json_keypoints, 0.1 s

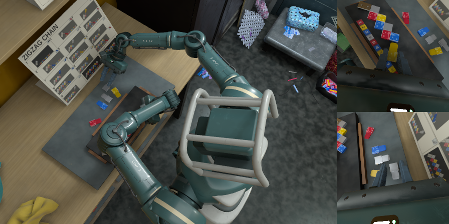R 604 -104 67, 3 71 -71, 100 -4 0, 32. L 394 -32 67, 50 51 -70, 71 -70 1, 25. Base. Camera 92 279 1229, 16 -34 -93, -83 -56 6
{"right": {"points": [600.6, -188.4, 152.1, 578.6, -102.7, 67.0, 630.2, -104.8, 67.2]}, "left": {"points": [334.0, -93.2, 151.5, 410.2, -48.1, 67.5, 378.1, -16.8, 67.2]}, "base": [0.0, 0.0, 0.000]}

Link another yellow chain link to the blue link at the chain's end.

{"right": {"points": [600.5, -188.6, 152.3, 578.6, -102.8, 67.2, 630.2, -105.0, 67.5]}, "left": {"points": [334.4, -91.1, 149.2, 410.2, -46.5, 64.7, 379.6, -16.0, 64.4]}, "base": [0.0, -0.1, 0.000]}
